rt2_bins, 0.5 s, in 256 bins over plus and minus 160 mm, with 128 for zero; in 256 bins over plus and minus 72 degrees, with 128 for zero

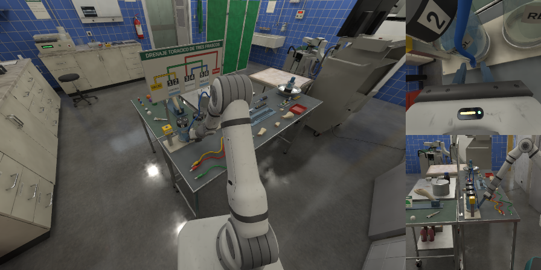R 651 140 53, 42 51 -75, 37 -85 -37, 33. Base. Camera 6 139 700, 72 -10 -69, -14 -99 0

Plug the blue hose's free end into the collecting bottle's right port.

0 130 131 123 128 128 128 178 128 128 128
